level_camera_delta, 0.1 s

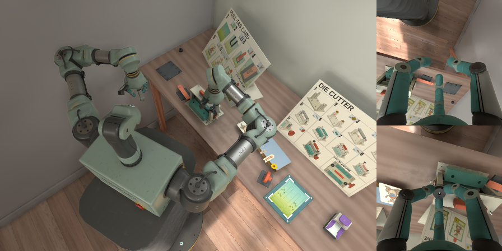R 107 984 649, 1 100 0, -35 0 94, 22, tips 0 -19 147, 17 9 146, -17 10 147. L -242 910 678, 0 100 0, -100 0 5, 38, tips 0 27 147, 23 -13 147, -24 -14 146. Base. Camera 1110, -1 87 49, 100 1 0

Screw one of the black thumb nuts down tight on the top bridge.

R501495500500487500505t500497500i502502500m497501500 L500500500500500500501t500500500i500500500m500500500 B500500500
